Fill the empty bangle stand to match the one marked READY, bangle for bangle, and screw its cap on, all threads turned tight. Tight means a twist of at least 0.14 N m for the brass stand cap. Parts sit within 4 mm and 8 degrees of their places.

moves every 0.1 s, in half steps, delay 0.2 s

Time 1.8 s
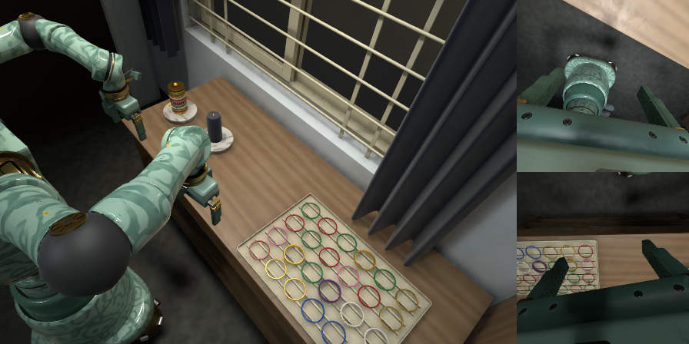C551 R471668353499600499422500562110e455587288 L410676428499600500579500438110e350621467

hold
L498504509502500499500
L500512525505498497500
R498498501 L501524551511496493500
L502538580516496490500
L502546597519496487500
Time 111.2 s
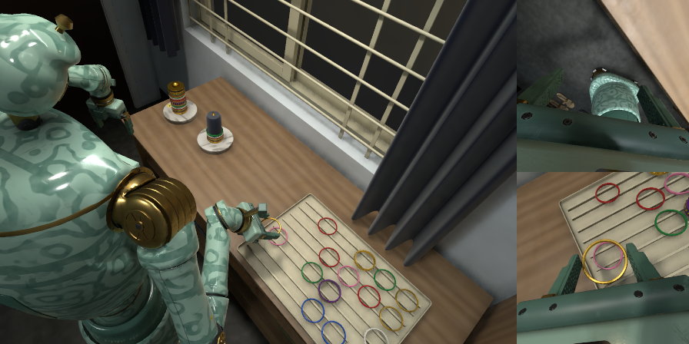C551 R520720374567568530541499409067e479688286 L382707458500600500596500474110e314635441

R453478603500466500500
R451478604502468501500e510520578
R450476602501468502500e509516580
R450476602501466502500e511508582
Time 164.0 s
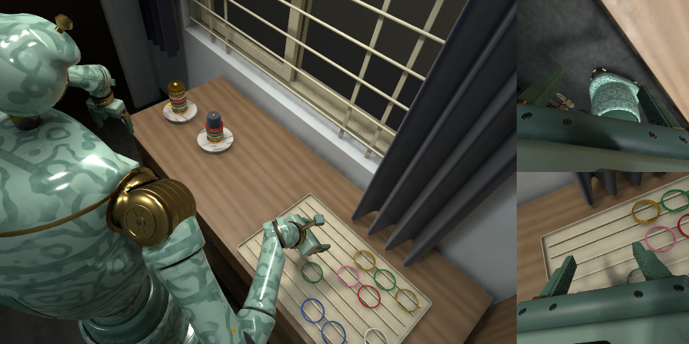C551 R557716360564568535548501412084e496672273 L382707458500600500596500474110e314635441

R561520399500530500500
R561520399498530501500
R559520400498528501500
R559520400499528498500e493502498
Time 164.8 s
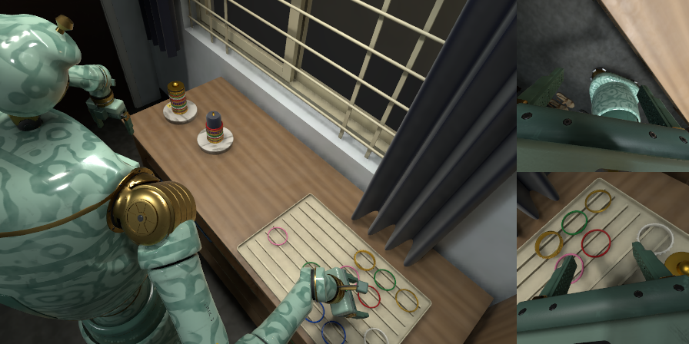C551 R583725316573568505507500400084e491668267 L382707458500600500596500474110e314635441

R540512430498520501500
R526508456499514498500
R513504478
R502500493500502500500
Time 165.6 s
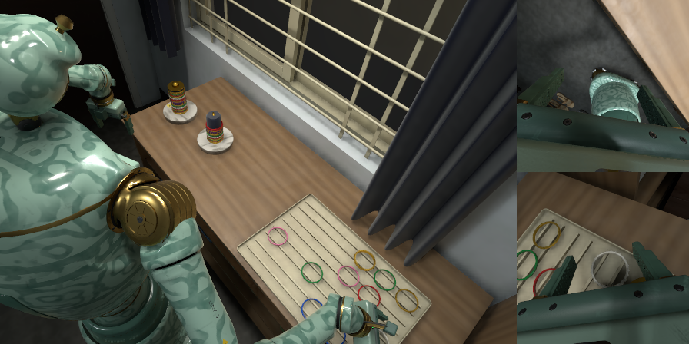C551 R595730295572568490486500401084e495667269 L382707458500600500596500474110e314635441

R494528500
R493534498
R494530500
R498522501
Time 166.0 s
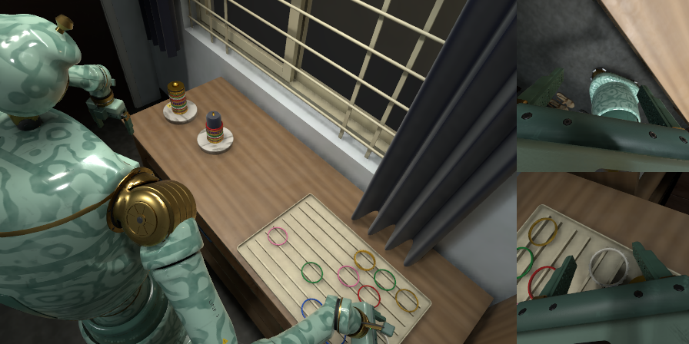C551 R595733295572568490486500401084e495669270 L382707458500600500596500474110e314635441

R500514500
R500506500
R498502499
hold
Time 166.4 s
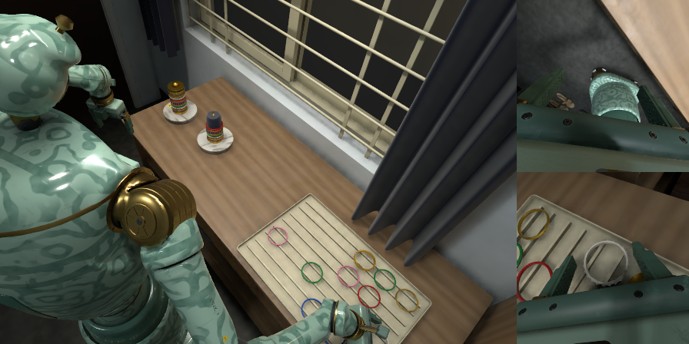C551 R594739295573568490486500401084e495671272 L382707458500600500596500474110e314635441

hold
R500500500500500500484
hold
hold
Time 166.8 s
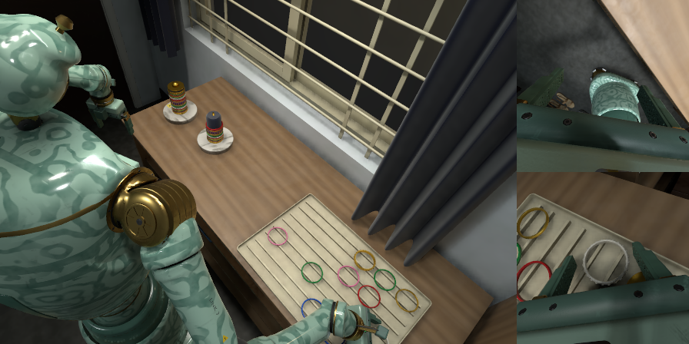C551 R594739295573568490486500401084e495672272 L382707458500600500596500474110e314635441

R499498498500500500496
R500496500
R500482500500496500500e498494492
R499466504500492500500
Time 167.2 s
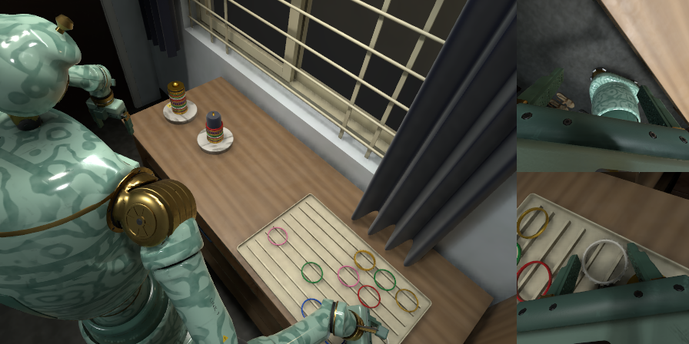C551 R594739295572568490486500401070e495672272 L382707458500600500596500474110e314635441

R488450526500486500500
R476442552500480500500
R464454576500478500500
R458474594500476500500
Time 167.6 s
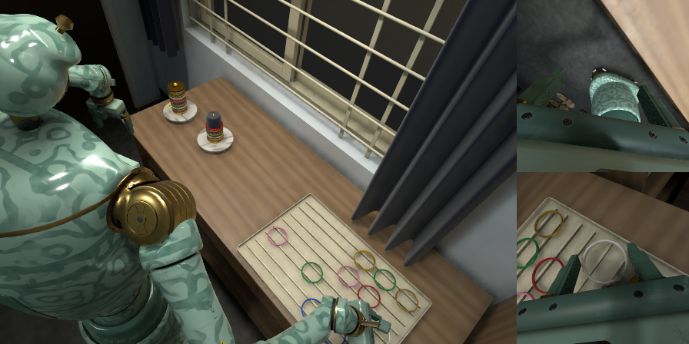C551 R593732297573568494492500400070e494668268 L382707458500600500596500474110e314635441

R456484600500476500500
R454484601500476500500e500512508
R452484601500476500500e503514512
R452484601502474499500e510510514
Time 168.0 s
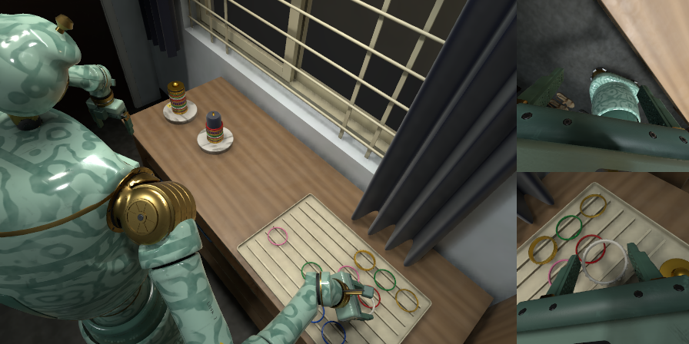C551 R583725319573568508511499401070e493666266 L382707458500600500596500474110e314635441

R454482601502474499500e515510519
R454484601501476502500e518512522
R452484599501476502500
R450484600500476500500
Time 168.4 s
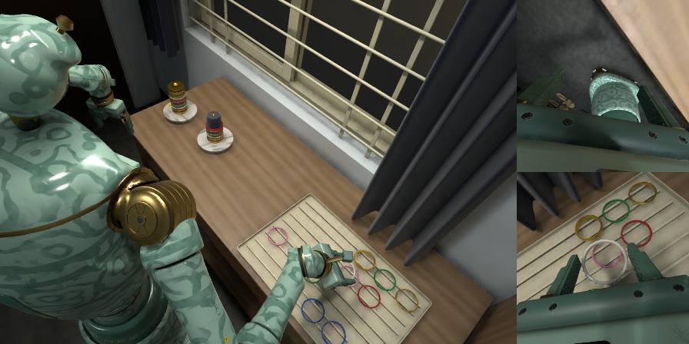C551 R572721341570568522530500405070e495669269 L382707458500600500596500474110e314635441

R447484599500476500500
R447482597502476501500e522516538
R444482595502474501500e521518540
R442484596500474500500e520520546
